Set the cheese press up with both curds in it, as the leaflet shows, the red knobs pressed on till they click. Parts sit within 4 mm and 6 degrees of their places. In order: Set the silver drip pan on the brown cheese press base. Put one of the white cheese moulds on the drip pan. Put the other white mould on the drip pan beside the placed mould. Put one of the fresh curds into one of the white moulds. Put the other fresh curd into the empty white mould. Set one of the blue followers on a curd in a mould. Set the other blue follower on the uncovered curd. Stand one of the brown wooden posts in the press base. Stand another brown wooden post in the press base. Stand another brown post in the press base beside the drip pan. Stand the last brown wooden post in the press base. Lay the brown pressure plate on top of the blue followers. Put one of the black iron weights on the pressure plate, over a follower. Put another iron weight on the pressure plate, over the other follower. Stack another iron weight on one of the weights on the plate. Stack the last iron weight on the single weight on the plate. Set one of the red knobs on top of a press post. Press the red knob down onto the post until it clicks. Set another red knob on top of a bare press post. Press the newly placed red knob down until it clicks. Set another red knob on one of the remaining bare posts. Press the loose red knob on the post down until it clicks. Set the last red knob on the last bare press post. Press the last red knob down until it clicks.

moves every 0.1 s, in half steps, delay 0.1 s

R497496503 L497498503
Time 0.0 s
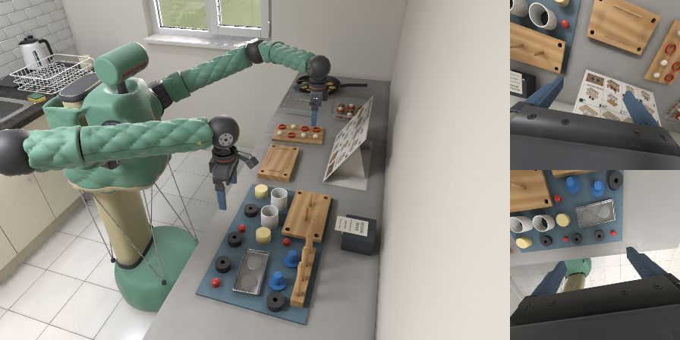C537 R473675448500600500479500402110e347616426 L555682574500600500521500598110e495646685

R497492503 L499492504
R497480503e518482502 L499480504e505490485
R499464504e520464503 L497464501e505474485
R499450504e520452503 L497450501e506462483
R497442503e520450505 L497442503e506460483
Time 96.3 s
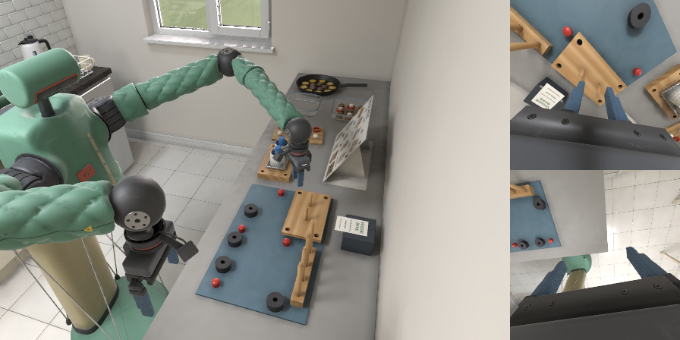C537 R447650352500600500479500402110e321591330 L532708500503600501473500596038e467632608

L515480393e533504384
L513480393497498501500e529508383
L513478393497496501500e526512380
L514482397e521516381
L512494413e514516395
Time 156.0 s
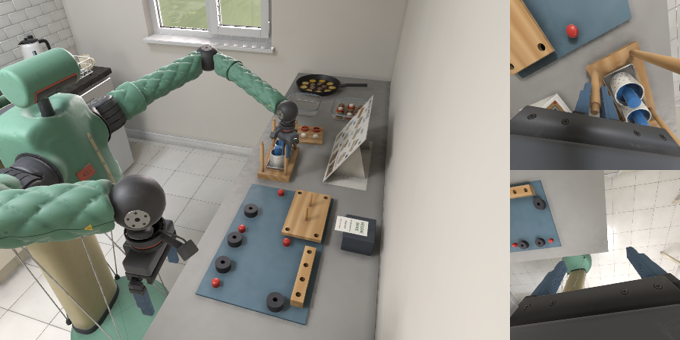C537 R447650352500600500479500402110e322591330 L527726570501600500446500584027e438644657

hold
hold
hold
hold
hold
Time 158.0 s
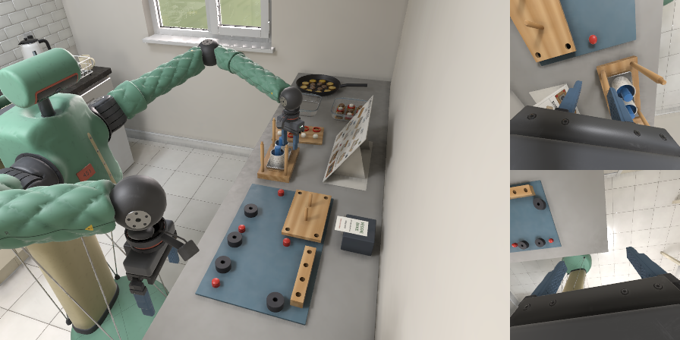C537 R448650352500600500479500402110e322591330 L530707560501600500428500570052e441636652

L507504467500460500504
L506506468500462500500
L506506468498462499504
L506508468498462499500
L508508469500462500504e528494461
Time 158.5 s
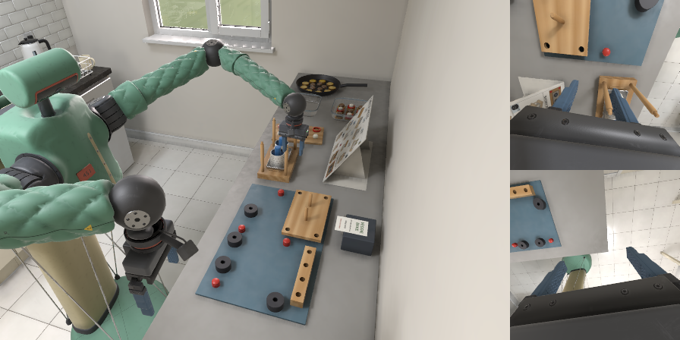C537 R447650352500600500479500402110e322591330 L532709551501600500408500540060e447634644

L507508467500462500500e529492457
L506506468500462500504
L506506468500462500500
L506508468498462499504
L506508468499462497500
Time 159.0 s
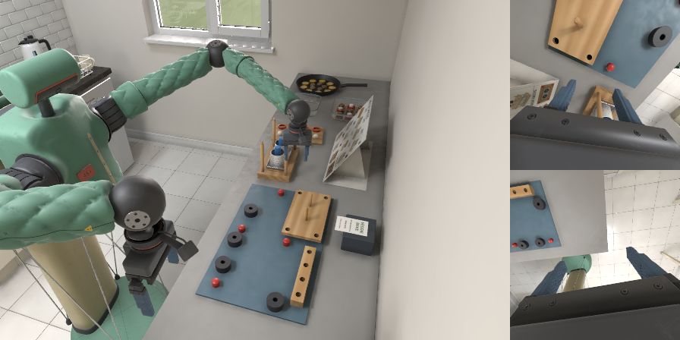C537 R447650352500600500479500402110e322591330 L534712542500600501400500507072e452632637

L508508469501460498504
L508508471500462500500e527498456
L506508468500462500503e528498455
L506508470498462499500e525498458
L506508468498462499504e525504458
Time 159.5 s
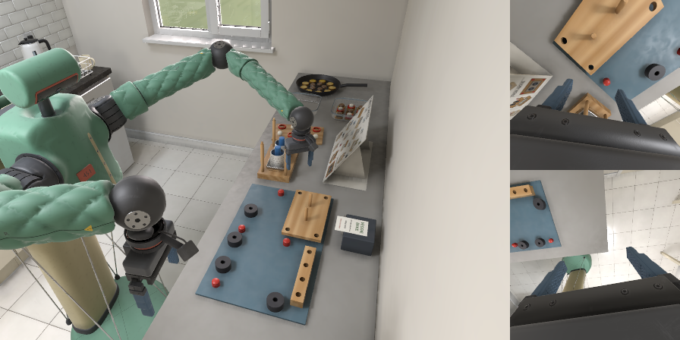C537 R448650352500600500479500402110e322591330 L537714533500600501404500473079e456631629

L506508470500460500500e525506456
L506508470500462500504e525506456
L506508468500462500500
L508508469498462499504
L508508469498462499500
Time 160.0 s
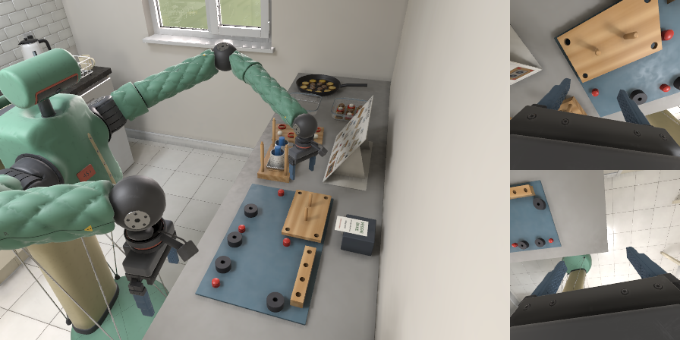C537 R447650352500600500479500402110e321591330 L539717525500600501419500441091e461630621

L506508470500460500504
L506508470500462500500
L506508468501460498505
L509512467501460498500e524506447
L509514461500460500507e524504443
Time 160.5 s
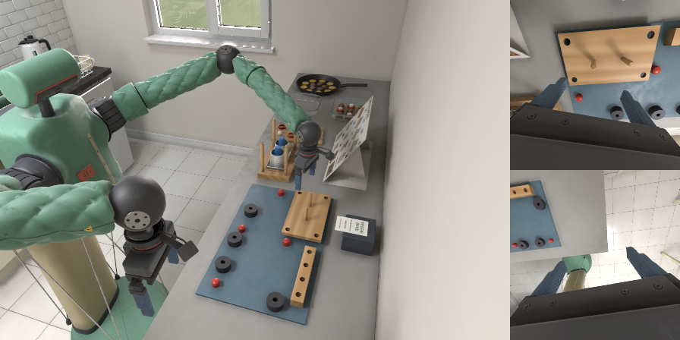C537 R447650352500600500479500402110e321591330 L541720516500600501445501417100e464630613

L510522457498464499500
L511528455498470499503
L507536467500480500500
L504534482500490500500
L499526496
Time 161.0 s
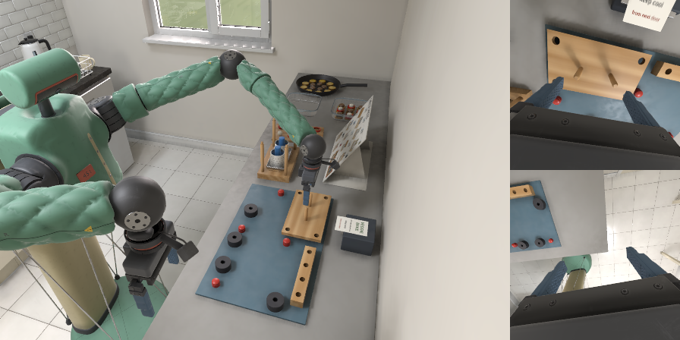C537 R448650352500600500479500402110e321591330 L544728506500600500468500405110e469631602

L499512502
hold
hold
L497498501
hold
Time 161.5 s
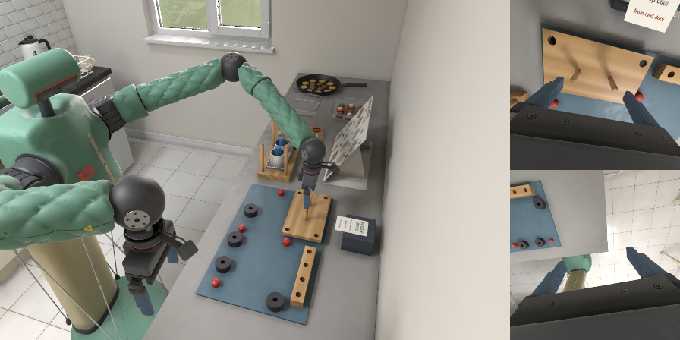C537 R447650352500600500479500402110e321591330 L544731505500600500469500405110e470633600

hold
L499496504
L498496506
L497494508
hold
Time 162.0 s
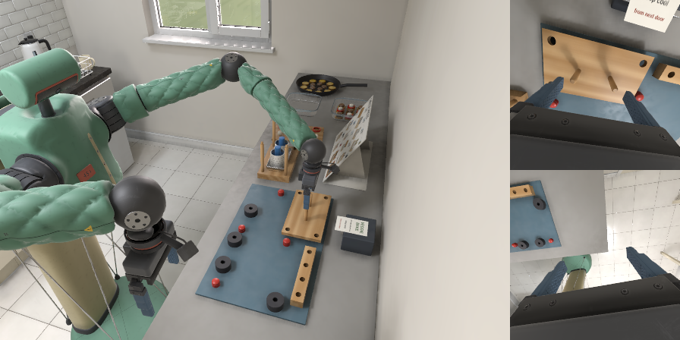C537 R447650352500600500479500402110e321591330 L544731505500600500468500405110e470633601

hold
hold
L497502501
L497510501
L497528501
L499544502
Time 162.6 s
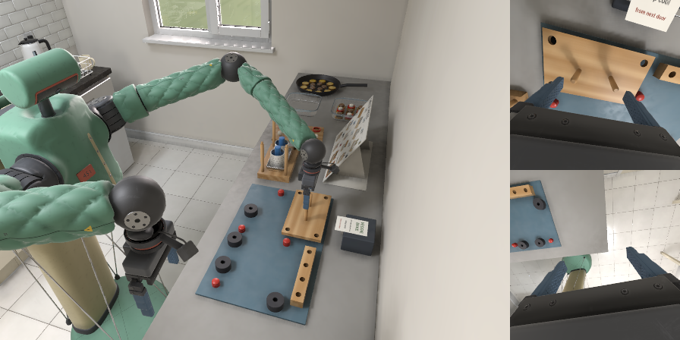C537 R447650352500600500479500402110e321591330 L544731505500600500468500405110e470634601

L499554502
L499550504e515534475
L497534503e511526479
L497516501e508518482
hold
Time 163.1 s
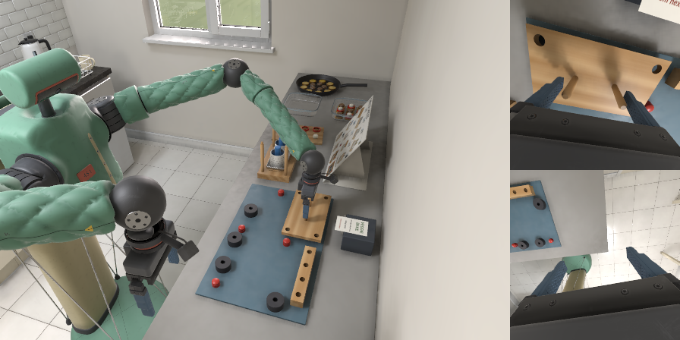C537 R448650352500600500479500402110e321591330 L544744506500600500468500405110e472639599

hold
L497498503500500500481
hold
hold
hold
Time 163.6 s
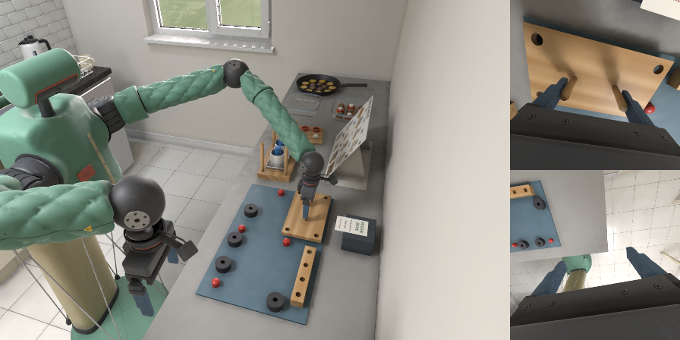C537 R447650352500600500479500402110e321591330 L544744505500600500468500405097e472640599

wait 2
L497494501498500499490
L499488502
L499472502
L499452504
L496426507
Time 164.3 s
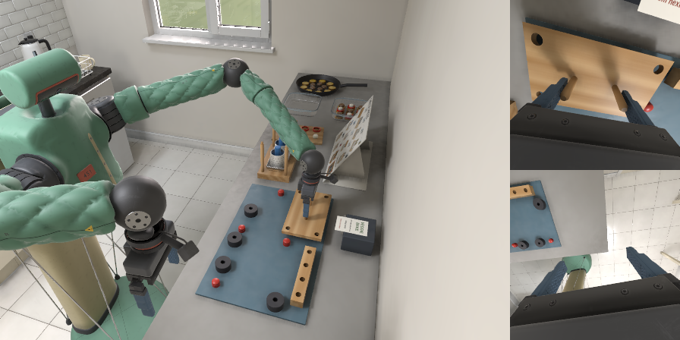C537 R448650352500600500479500402110e321591330 L544742505500600500468500405097e472639599

L496402513
L494388523e486456510
L491386533
L486392548502498501500
L486400561
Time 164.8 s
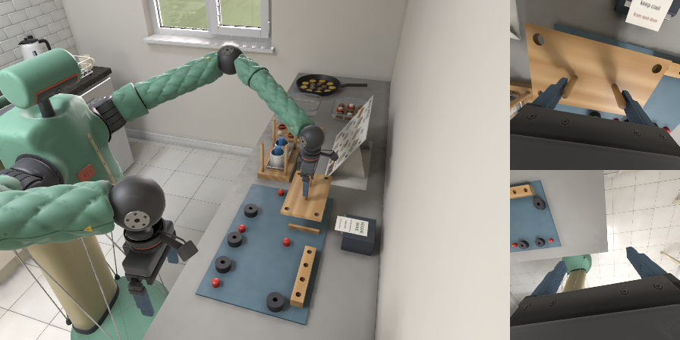C537 R447650352500600500479500402110e321591330 L543717510500600500469500405097e467628606

L481410574
L479420581
L477428594498498499500e461482565
L474438601e459486566
L473450605e458496568
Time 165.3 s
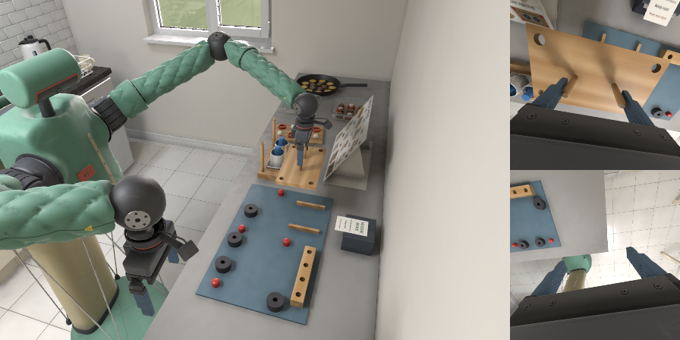C537 R448650352500600500479500402110e321591330 L538697531500600500470500405097e456619623

L474460609e455504569
L473470611
L472476613500498500500
L472480613
L472486613e452520562
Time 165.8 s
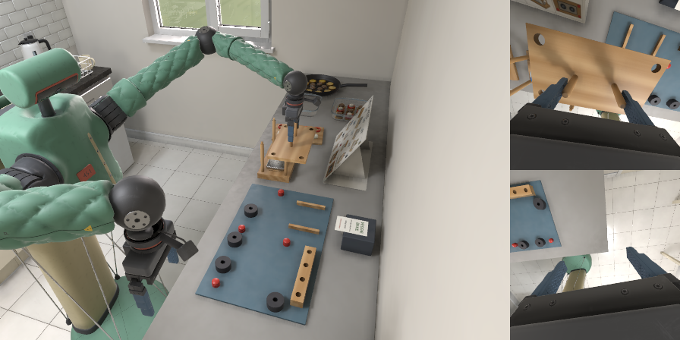C537 R447650352500600500479500402110e321591330 L531689559501600500471500404097e441620645

L471490611e453526558
L471494611e456550561
L471500611502498501500e457558559
L474510609e454552554
L477520594e461538542
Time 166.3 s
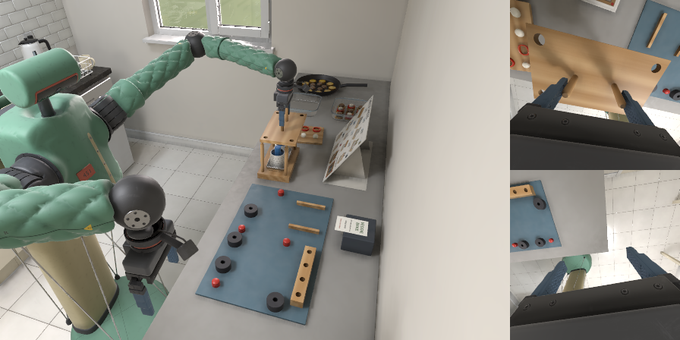C537 R447650352500600500479500402110e322591330 L524689587500600500471500404097e425630664

L478532577e468532531
L485536544e487520514
L494536519
L497522503
L496510499
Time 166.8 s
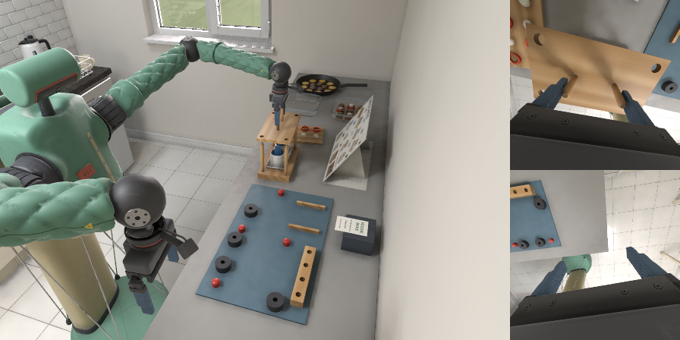C537 R447650353500600500479500402110e322591330 L521698602500600500471500404097e416638673

hold
hold
hold
hold
hold
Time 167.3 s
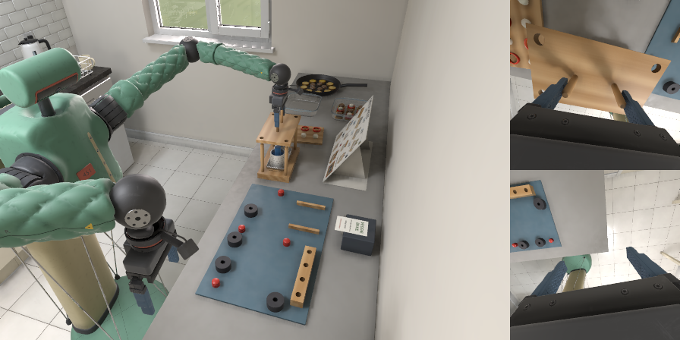C537 R448650352500600500479500402110e322591330 L521699602500600500471500404097e416639674

hold
L499494496
L498494493
hold
hold
L496494499
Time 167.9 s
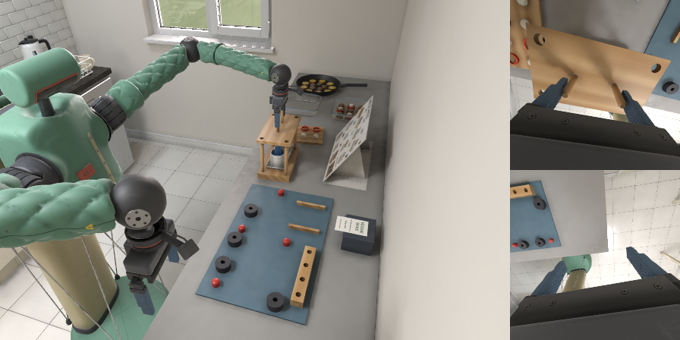C537 R448650352500600500479500402110e322591330 L521699601500600500471500404097e417639673

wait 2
L497496501
L497498501
L497506501
L498510499
L498510499
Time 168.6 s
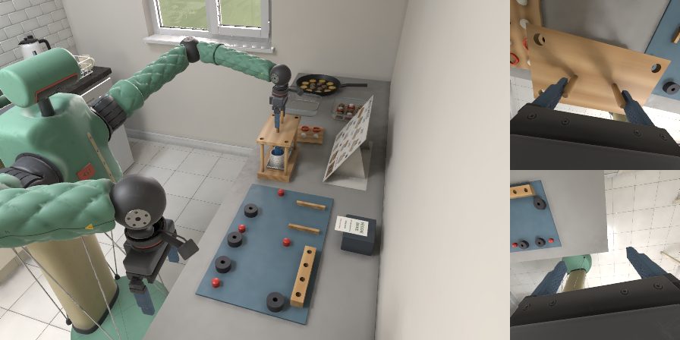C537 R448650352500600500479500402110e322591330 L521700601500600500471500404097e417639673

L496504499
hold
L496496499
hold
hold
hold
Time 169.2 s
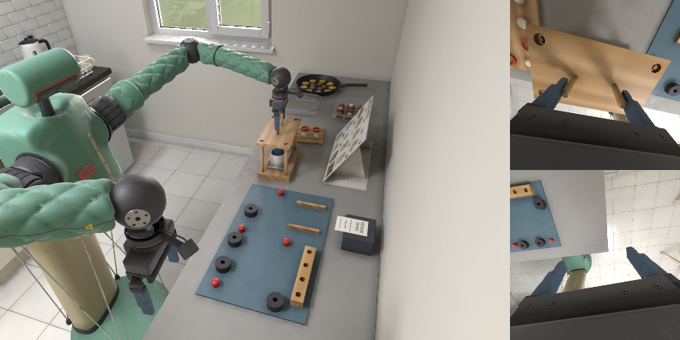C537 R448650352500600500479500402110e322591330 L521703601500600500471500404097e417640673

hold
hold
hold
hold
L496494501
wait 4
L498496499
L498500499
L498504499
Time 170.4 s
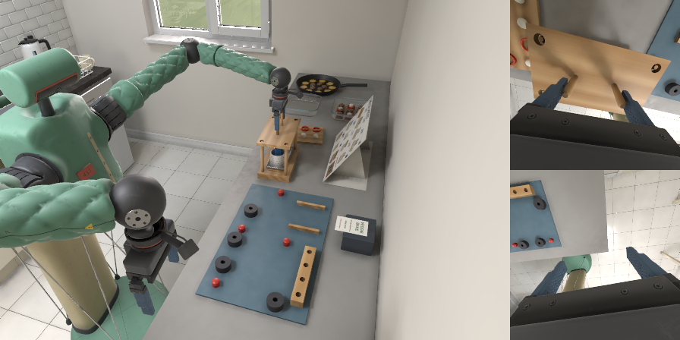C537 R448650352500600500479500402110e322591330 L521703601500600500471500404097e417640673

L496504499
L496500499
hold
hold
L498500499
L498506499
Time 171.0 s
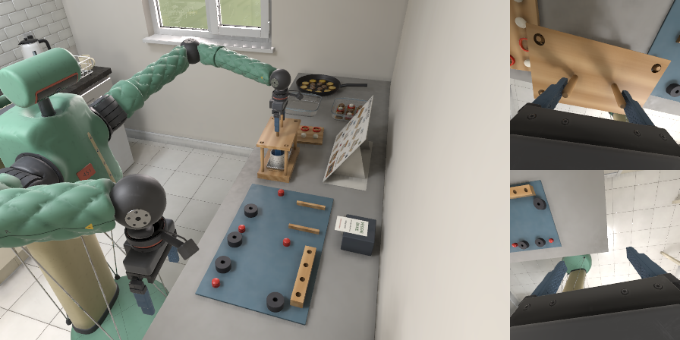C537 R448650352500600500479500402110e322591330 L521705601500600500471500404097e417641674

L498522499
L497534497
L496540499e517522493
L498534499
L498522499
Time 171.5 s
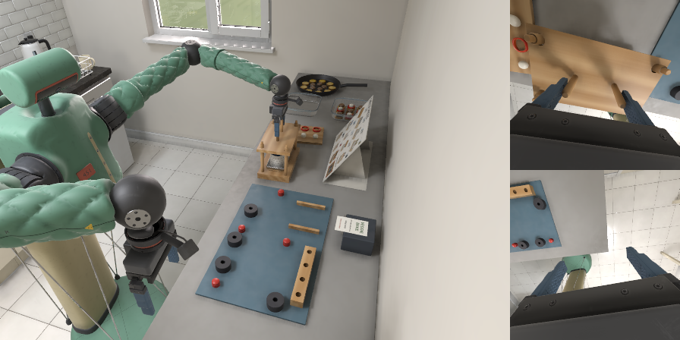C537 R448650352500600500479500402110e322591330 L521712601500600500471500404097e417644674

L496508499
hold
hold
L498496499500500500500
hold
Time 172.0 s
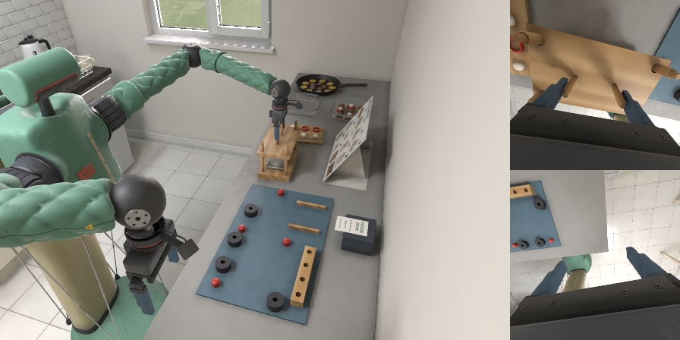C537 R447650352500600500479500402110e322591330 L521716601500600500471500404097e418646674

L498498499500500500512
hold
hold
hold
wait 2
L498492499
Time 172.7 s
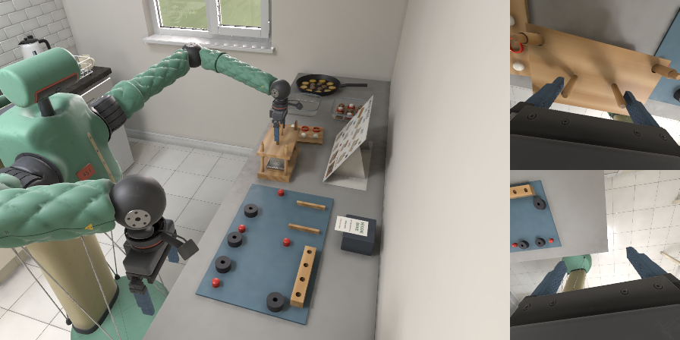C537 R448650352500600500479500402110e322591330 L521716601500600500471500404109e418646674

L498488499
L498474499
L496460499
L496444499
L495436496
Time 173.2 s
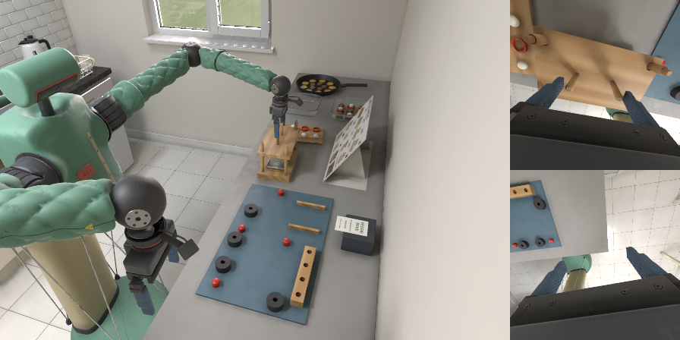C537 R448650352500600500479500402110e322591330 L521711601500600500471500404109e417645674

L490436480
L482446458500500500494e519472481
L472468432
L464486414500502500490
L461508404
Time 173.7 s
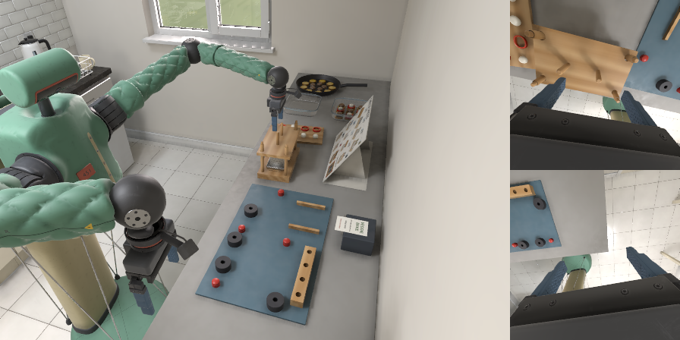C537 R447650352500600500479500402110e322591330 L517699591500600500471500404099e418640672

L458518399500502500497e544482464
L458526399e548482459
L458528399500502500496e551484456
L459534402e554490453
L458536399498502499496e555488449
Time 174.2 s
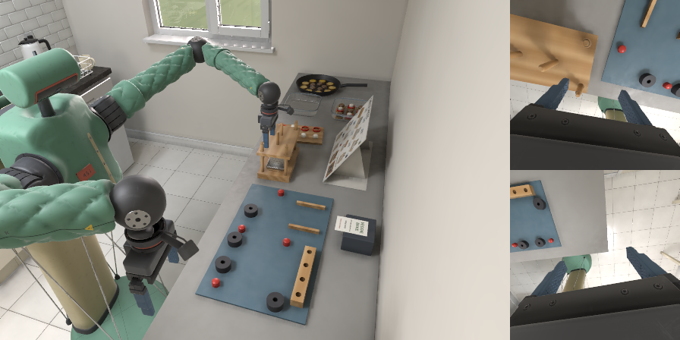C537 R448650352500600500479500402110e322591330 L507705565500600501470501405092e427637665

L457540401e556492447
L461538404500502500496e560494442
L461544404499502502500e564498435
L462548407499502502497e563498433
L461554409498502499500e562504430
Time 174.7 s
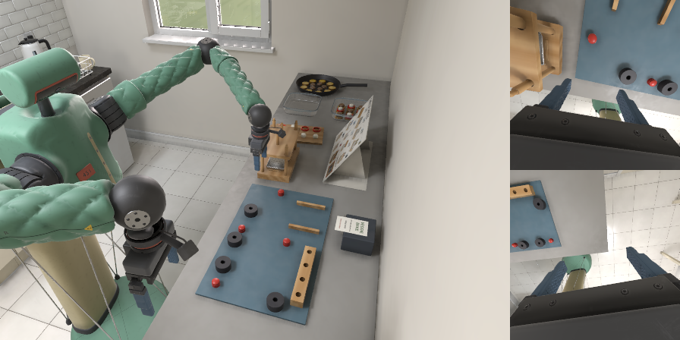C537 R447650352500600500479500402110e322591330 L497716540500600500468500405081e440634652

L464556414498502499496e560508428
L464564420498502499500
L469570428500502500497
L475578443
L482578460e541534446
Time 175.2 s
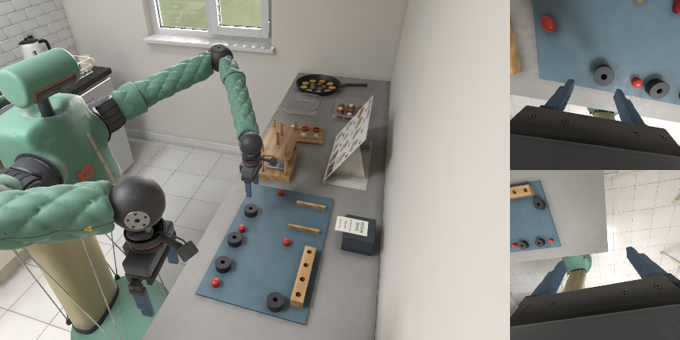C537 R447650352500600500479500402110e322591330 L489734518500600501467501406074e454636635

L488564479e529532463
L494548492e519524475
L498528499
L499512504
L499498502
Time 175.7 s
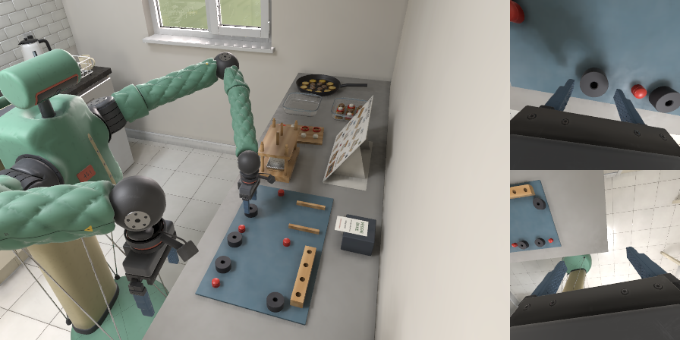C537 R447650352500600500479500402110e322591330 L487747514500600501467501406074e460643627

hold
hold
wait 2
L497498503
L496498505
L497500508
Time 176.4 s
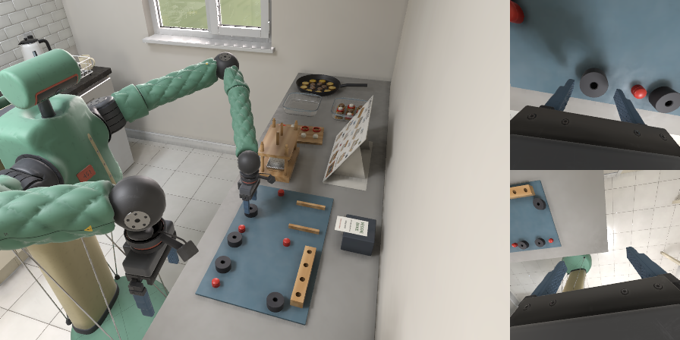C537 R447650352500600500479500402110e322591330 L487747514500600500467500406074e460643627

hold
hold
hold
L498502499
L498512499
L497528501
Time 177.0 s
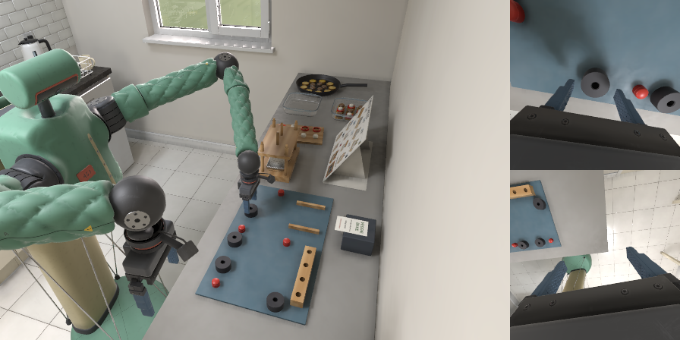C537 R447650352500600500479500402110e322591330 L487748515500600500467500406074e460643628

L499540504
L499534504
L499520502
hold
L497500501
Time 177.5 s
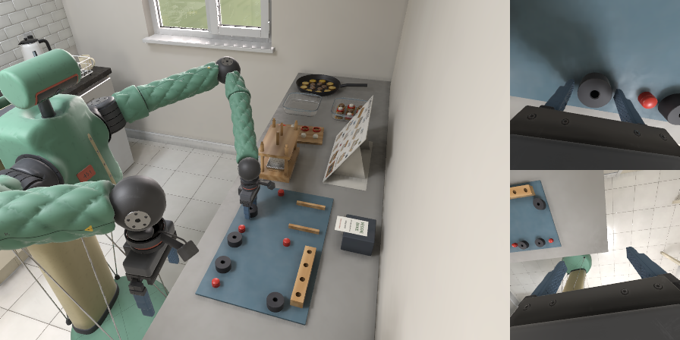C537 R448650352500600500479500402110e322591330 L487756515500600500467500406074e462647626

hold
L499498502498500499475
hold
hold
hold
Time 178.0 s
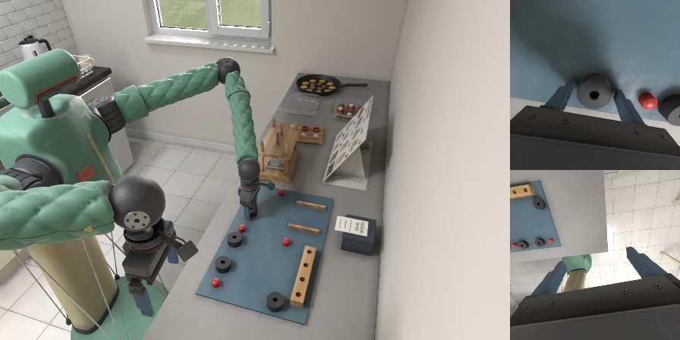C537 R447650352500600500479500402110e322591330 L487756514500600500467500406067e462648627

hold
hold
hold
L497498503500500500490
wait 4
L499494502
L499490502
L499474502
L499454504e497480501
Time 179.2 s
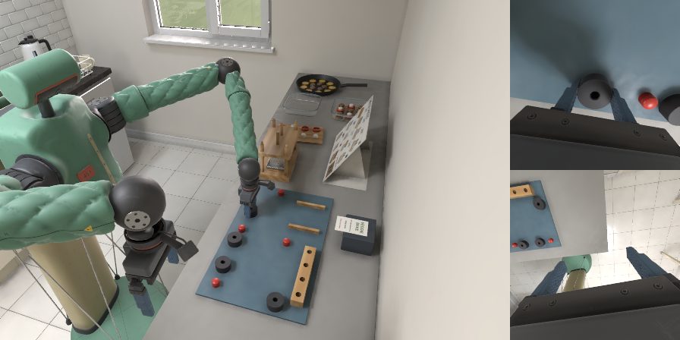C537 R448650352500600500479500402110e322591330 L487756515500600500467500406055e461648627

L503428516e487466513
L507410528e479464525
L514404547e468468540
L521406562e460470550
L528416575e456480555
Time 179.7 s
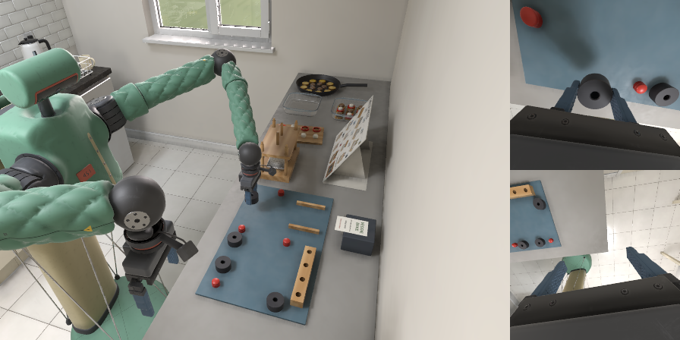C537 R447650352500600500479500402110e321591330 L489739520500600500467500406055e456639634

L529422582e454484554
L532430587
L533436589
L534440594
L534442598e454502548
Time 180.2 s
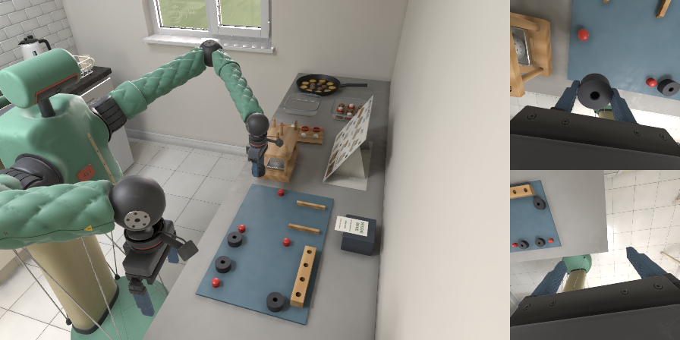C537 R447650352500600500479500402110e322591330 L497720540500600500466500406055e442636651

L536446599e456500544
L535450596e463502534
L534454598e463508534
L534454598e467508529
L538454601e470510526
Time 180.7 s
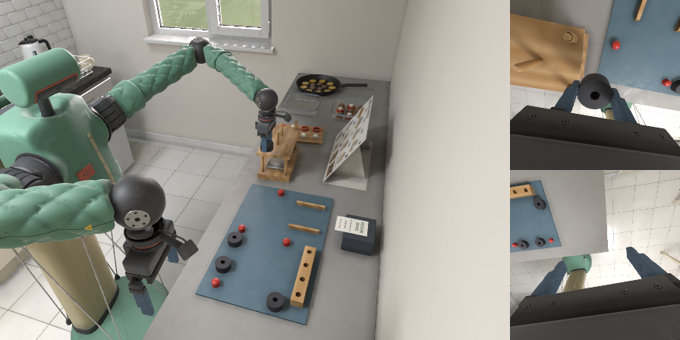C537 R448650352500600500479500402110e322591330 L507707568500600499467499406055e425638667

L536458599e477508520
L536460599e477506518
L536462601e480506514
L536468601e483506513
L535474596
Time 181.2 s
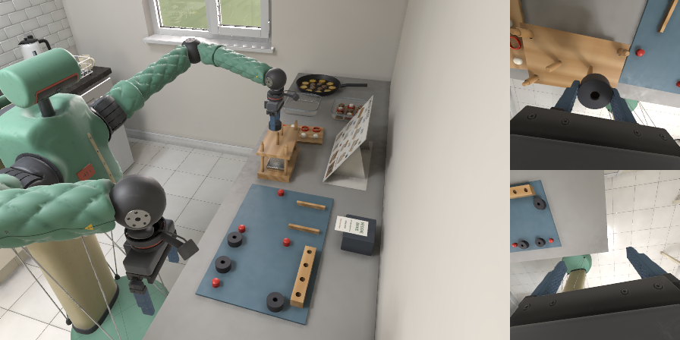C537 R448650352500600500479500402110e322591330 L516698591500600499466499406055e418640672

L531490584
L524508567
L514522539
L506524515
L499518502
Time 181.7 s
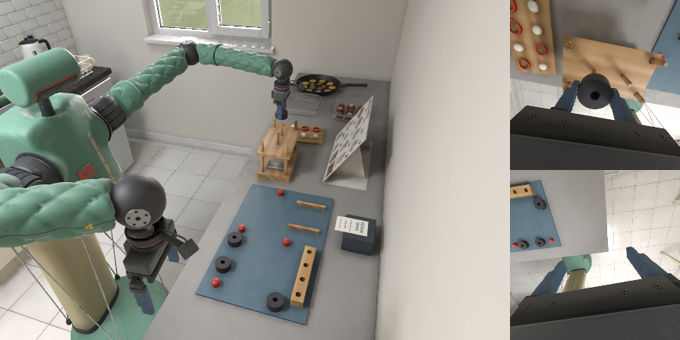C537 R448650353500600500479500402110e322591330 L524699611500600499467499406055e414644676

L497506497
L497498497
hold
hold
hold
hold
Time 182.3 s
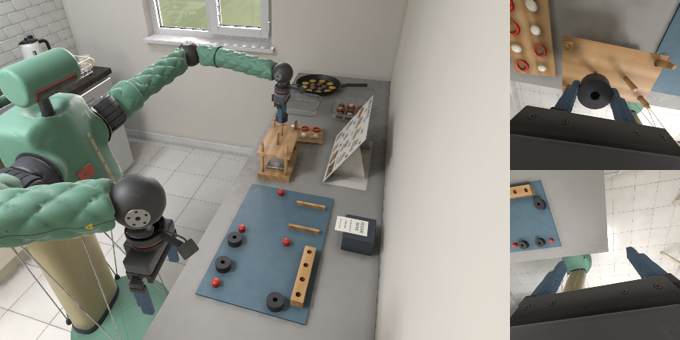C537 R448650353500600500479500402110e322591330 L524702612500600500467500406055e414645676

hold
L497492495
L498492493
hold
L497492497
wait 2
L496496499
L496502499
